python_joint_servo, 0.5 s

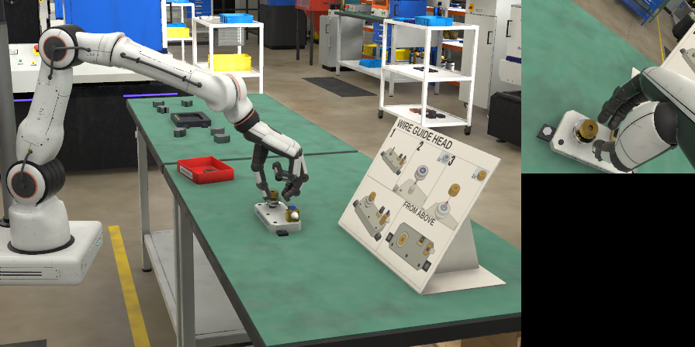R joints 13 11 98 10 45 -48, 680 -69 70, -1 0 -100, 99 17 -1, 28, tips 21 42 177, 33 91 178, 9 91 178, -14 57 93, -30 56 84. Torso joints 358. Base. Camera 636 -1826 620, 0 96 -27, 100 0 0
arm.servo_j([0.228, 0.191, 1.707, 0.178, 0.794, -0.836])
arm.gripper.move(0.028)
arm.move_thumb(0.021, 0.042, 0.177)
arm.move_index(0.033, 0.091, 0.178)
arm.move_middle(0.009, 0.091, 0.178)
arm.move_ring(-0.014, 0.057, 0.093)
arm.move_little(-0.030, 0.056, 0.084)
torso.move(0.358)
base.move(0.000, 0.000, 0.000)

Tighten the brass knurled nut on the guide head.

arm.servo_j([0.132, 0.108, 1.811, 0.125, 0.733, -0.691])
arm.gripper.move(0.026)
arm.move_thumb(0.024, 0.044, 0.176)
arm.move_middle(0.009, 0.090, 0.178)
arm.move_ring(-0.014, 0.058, 0.093)
